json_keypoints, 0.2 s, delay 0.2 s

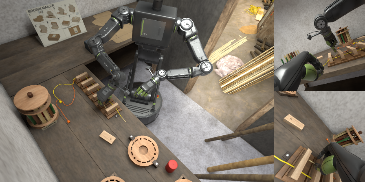R 603 -191 69, -10 -13 -99, 81 -58 -1, 5, tips 15 32 124, 16 62 125, 6 44 75, -10 40 66, -21 39 59. L 490 -6 77, 41 -49 -77, -76 28 -58, 0, tips 16 -41 124, 24 -50 125, 6 -50 125, -10 -41 60, -22 -40 55. Base. Camera 1202 59 1001, -63 -6 -77, -20 97 9
{"right": {"points": [615.6, -176.4, 187.1, 592.8, -184.0, 68.8, 613.5, -198.8, 68.5], "thumb": [14.9, 32.3, 124.2], "index": [16.1, 61.5, 124.9], "middle": [6.1, 44.0, 74.7], "ring": [-9.6, 40.0, 65.7], "little": [-21.2, 39.2, 59.5]}, "left": {"points": [441.3, 52.7, 169.4, 482.5, -3.4, 71.1, 497.7, -9.1, 82.7], "thumb": [15.6, -41.5, 123.6], "index": [23.6, -50.3, 125.4], "middle": [5.9, -49.6, 124.6], "ring": [-9.6, -41.2, 60.2], "little": [-21.6, -40.1, 54.5]}, "base": [0.0, 0.0, 0.000]}

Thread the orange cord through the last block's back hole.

{"right": {"points": [620.2, -168.5, 153.4, 593.7, -181.4, 36.4, 614.9, -196.6, 36.2], "thumb": [14.8, 32.2, 124.2], "index": [16.0, 61.9, 124.9], "middle": [6.0, 43.9, 74.7], "ring": [-9.8, 40.1, 65.0], "little": [-21.0, 38.6, 59.3]}, "left": {"points": [441.0, 52.8, 170.0, 482.2, -3.2, 71.7, 497.4, -8.8, 83.3], "thumb": [15.9, -43.5, 122.5], "index": [23.3, -48.6, 124.8], "middle": [5.8, -48.5, 124.0], "little": [-21.3, -40.1, 54.6]}, "base": [-0.1, 0.0, 0.000]}
